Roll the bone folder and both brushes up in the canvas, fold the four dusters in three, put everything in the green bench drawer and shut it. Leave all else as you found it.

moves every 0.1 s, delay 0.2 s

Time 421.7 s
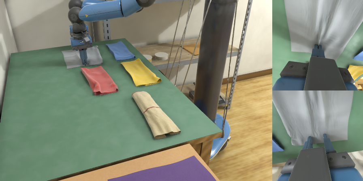C530 R424626584499600500405499470039e501569606 L436627538504600501595496532002e509546527

hold
hold
hold
R499502500
R499503500
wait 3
R500503500500500500493
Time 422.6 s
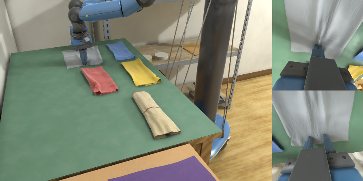C530 R424627584499600500405500470039e501569606 L436627538504600501595496532002e509546527

R500503499
R499503499499499501500
R499503499499499501490
R499503500500500500490
R499503500500500499497
R499502500500500499490
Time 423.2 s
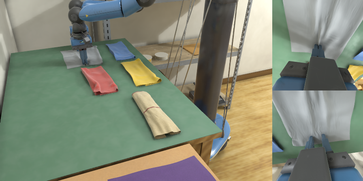C530 R424627584499600500405499469030e501569606 L436627538504600501595496532002e509546527

R499503500500500500497
R499503500500500499490
R500503500500500499490
R499503500500500499490
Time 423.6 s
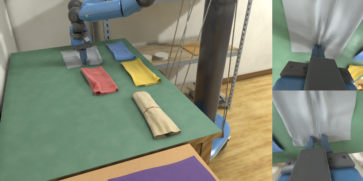C530 R424627584501600500405501469023e500569606 L436627538504600501595496532002e509546527

R499503500500500498490
R499503500500500499491
R500503500501500499495
R500503500501500499495
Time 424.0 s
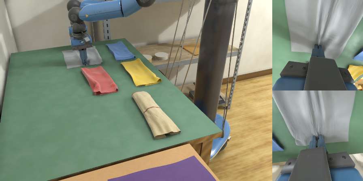C530 R424627584503600500405503469010e499568605 L436627538504600501595496532002e509546527

R500504500500500500495
hold
hold
hold
